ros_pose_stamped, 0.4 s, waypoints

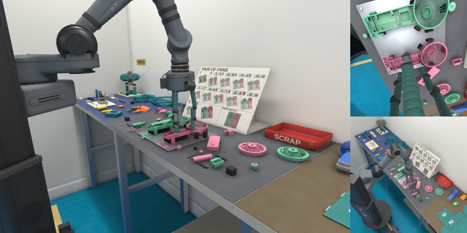R 327 -382 63, 0 -1 -100, 100 -4 0, 65. Base. Camera -408 -688 319, 88 40 -26, 40 -91 -3
pose: {position: {x: 0.3266, y: -0.3823, z: 0.0628}, orientation: {x: 0.720, y: 0.694, z: -0.003, w: 0.001}}
gripper: {position: 0.0646}
base: {forward: 0.0000, left: 0.0000, turn_left: 0.000}

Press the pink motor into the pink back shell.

pose: {position: {x: 0.2714, y: -0.3967, z: 0.0699}, orientation: {x: 0.819, y: 0.574, z: -0.002, w: -0.003}}
gripper: {position: 0.0336}
base: {forward: -0.0004, left: -0.0006, turn_left: 0.000}
